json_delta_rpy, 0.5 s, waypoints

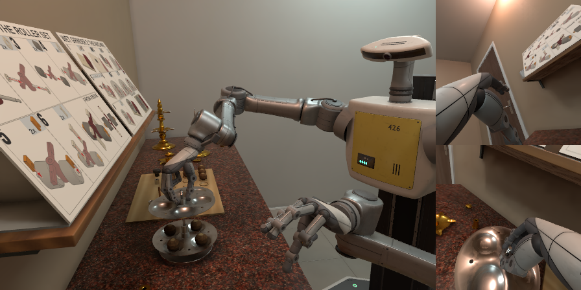R 735 -208 170, 3 22 -97, 99 -11 1, 18, tips 16 32 134, 25 67 136, 7 66 135, -11 47 60. L 722 213 237, 89 2 -46, -44 -23 -87, 104, tips 9 10 133, 25 -111 135, 7 -113 136, -11 -44 71. Base. Camera 1027 575 558, -46 -85 -27, -87 49 -5

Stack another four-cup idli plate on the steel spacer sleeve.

{"right": {"position": {"x": -0.7, "y": -0.6, "z": -54.9}, "rotation": {"roll": 2.2, "pitch": 0.4, "yaw": 0.1}, "grip": 0.03, "thumb": {"thumb_x": -2.0, "thumb_y": 19.1, "thumb_z": -6.0}, "index": {"index_x": -1.8, "index_y": -11.2, "index_z": -3.8}, "middle": {"middle_x": -0.2, "middle_y": -7.0, "middle_z": -3.0}, "ring": {"ring_x": 0.0, "ring_y": 0.1, "ring_z": 0.0}}, "left": {"position": {"x": -0.1, "y": -0.1, "z": 0.2}, "rotation": {"roll": 0.0, "pitch": 0.0, "yaw": 0.3}, "thumb": {"thumb_x": -0.2, "thumb_y": 0.0, "thumb_z": 0.5}, "index": {"index_x": 0.7, "index_y": -1.9, "index_z": -0.7}, "middle": {"middle_x": -0.4, "middle_y": 0.5, "middle_z": 0.2}, "ring": {"ring_x": 0.0, "ring_y": 0.0, "ring_z": -0.2}}}
